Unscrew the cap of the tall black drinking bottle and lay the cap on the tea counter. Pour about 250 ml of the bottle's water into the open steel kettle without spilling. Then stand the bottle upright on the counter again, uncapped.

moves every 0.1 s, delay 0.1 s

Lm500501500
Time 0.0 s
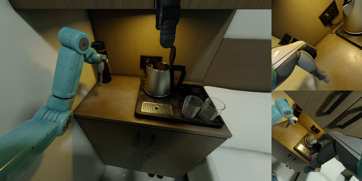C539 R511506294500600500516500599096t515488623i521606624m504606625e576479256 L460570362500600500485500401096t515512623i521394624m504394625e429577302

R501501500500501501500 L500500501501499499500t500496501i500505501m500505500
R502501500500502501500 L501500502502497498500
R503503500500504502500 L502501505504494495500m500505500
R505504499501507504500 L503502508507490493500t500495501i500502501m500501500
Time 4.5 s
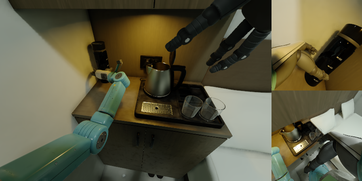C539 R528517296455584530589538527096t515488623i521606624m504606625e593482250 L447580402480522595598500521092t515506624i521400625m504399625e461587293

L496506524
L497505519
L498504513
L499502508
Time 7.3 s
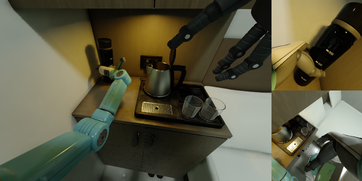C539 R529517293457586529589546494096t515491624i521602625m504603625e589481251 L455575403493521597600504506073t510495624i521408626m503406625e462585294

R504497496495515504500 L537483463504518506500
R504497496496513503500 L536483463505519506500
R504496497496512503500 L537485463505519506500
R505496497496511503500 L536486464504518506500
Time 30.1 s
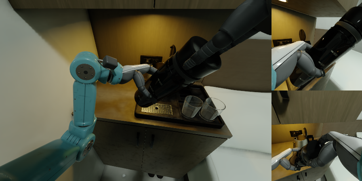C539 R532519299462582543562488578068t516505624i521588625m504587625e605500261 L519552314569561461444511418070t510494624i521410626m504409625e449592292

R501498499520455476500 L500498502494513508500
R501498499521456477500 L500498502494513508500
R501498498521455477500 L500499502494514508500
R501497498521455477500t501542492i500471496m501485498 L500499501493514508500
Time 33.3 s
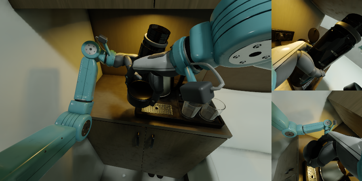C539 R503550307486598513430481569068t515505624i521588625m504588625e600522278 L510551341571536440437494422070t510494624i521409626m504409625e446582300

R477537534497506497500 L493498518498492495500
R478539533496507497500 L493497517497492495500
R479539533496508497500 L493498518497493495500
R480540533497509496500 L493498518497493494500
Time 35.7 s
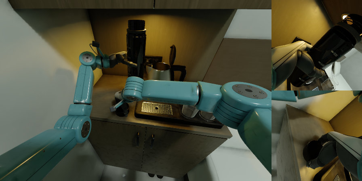C539 R483603338500600500450500587073t515502624i521590625m504589625e564547293 L503549365593509464464495407070t509494624i521409626m504408625e445585299

R500500499t500498500i500503500m500503500
Rt500491500i500508500m500508500
Rt500489500i500509501m500513500
Rt500489499i500509500m500513500
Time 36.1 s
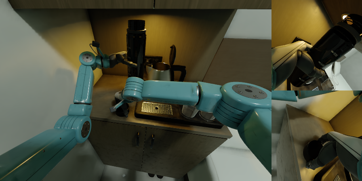C539 R483603338500600500450500587089t515494624i521598626m504597626e564547293 L503549365593509464464495407070t509494624i521409626m504408625e445584299

Rt500495499i500506499m500507500
hold
hold
L500498499501500500500
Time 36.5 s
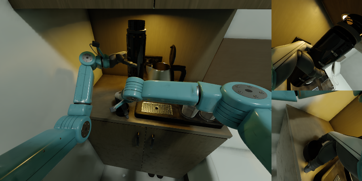C539 R483603338500600500450500587096t515490623i521604625m504604626e564547293 L503549365593509464464495407070t509494624i521409626m504408625e445584299

hold
hold
hold
R500498500 L498498501501498501500
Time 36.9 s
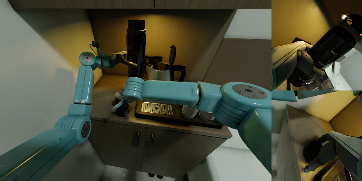C539 R483603338500600500450500587096t515489623i521604625m504604626e564547293 L503549365593509464464496407070t509494624i521409626m504408625e445585299

R500495499 L495498505502496501500
R500490499 L490500510504493502500
R500485499 L487501515506489503500
R500482500 L486502518508485504500
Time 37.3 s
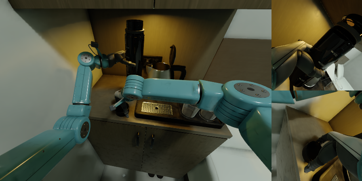C539 R483601338500600500450500587096t515489623i521604625m504604626e564546293 L500550368595512472472499404070t509494624i521409626m504408625e444585298

R500481500 L488504519509484505500
R500482499 L492505518509484505500
R500483499 L496506516509484506500
R501485497 L499507515509484506500
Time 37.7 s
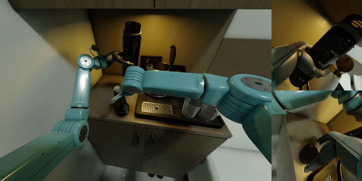C539 R483592338500600500450500587096t515489623i521604625m504604626e565541293 L496553378598522499497511401070t509494624i521409626m504409625e443589295

R502487495 L501507515509484506500
R504489493 L503508514510484506500
R506491490 L505508513510484507500
R508492485499501501500 L507509512510484508500
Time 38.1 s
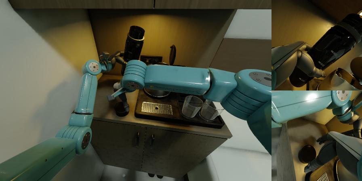C539 R484588336500600500450500587096t515489623i521604625m504604626e566539293 L496557385594528522515523404070t510494624i521410626m504409625e446592293

R510493481 L507508512510485508500
R513495476499501500500 L507509512510486508500
R516497470499501500500 L506507512511486508500
R520498463498501501500 L506506511511487510500
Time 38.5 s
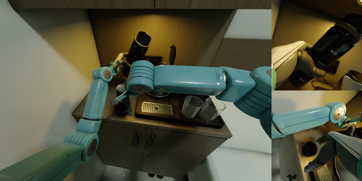C539 R488585327499600500451500587096t515489623i521604625m504604626e572537292 L499562391583533545532539414070t510495624i521410626m504409625e452595289

R523498458498501502500 L506504509511489511500
R525498454498502501500 L504503507511491511500
R526498452498502501500 L502501506511493512500
R523498456498501501500 L500497504510495513500
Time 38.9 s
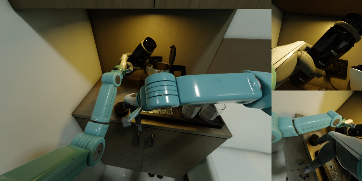C539 R498585309497600498453501588096t515489623i521604625m504604626e584536289 L500565396570536562537557427070t511495624i521410626m504409625e458596286

R518498466498501501500 L498494502510497513500
R511499479 L496491502510499514500
R504500491 L495488502510500515500
L496487502509500514500
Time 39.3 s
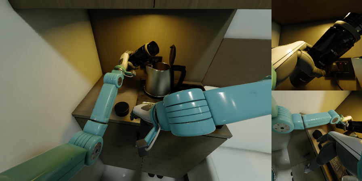C539 R505584297495600496455501589096t515489623i521604625m504604626e592535286 L499563398560539570527573437071t512495624i521410626m504409625e456596288

R500500499 L496488501508499512500
L497491500506499508500
L498493499504500505500
L499495499t506454490i500526498m501518498
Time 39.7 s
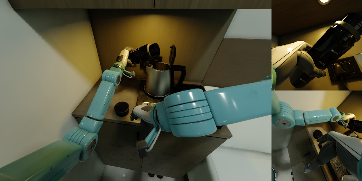C539 R505584297495600496455502589096t515489623i521604625m504604626e592535285 L498559399553539575516582446071t512495624i521410626m504409625e451594290

L500496499500500502500
L500497499500500501500
hold
hold
